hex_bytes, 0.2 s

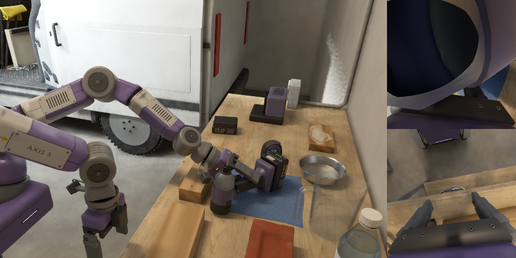R -188 556 503, 0 100 0, 32 0 95, 94. L 170 551 735, 84 52 -18, -41 81 41, 54. Camera 607, 0 45 89, 100 -1 0

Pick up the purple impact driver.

80080080080080080000080382182B7EF7FA80A467
